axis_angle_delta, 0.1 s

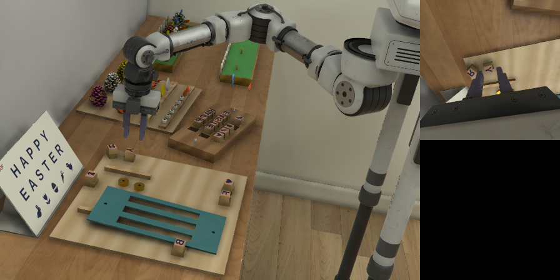R 771 -17 885, -1 0 -100, -100 0 1, 30. Base. Camera 466 1363 1661, 7 -88 -48, -98 -15 13

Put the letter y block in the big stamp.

position: 0.6 0.9 -1.1; rotation: -0.05 -0.73 0.68 0.7
base: 0.0 0.0 0.0
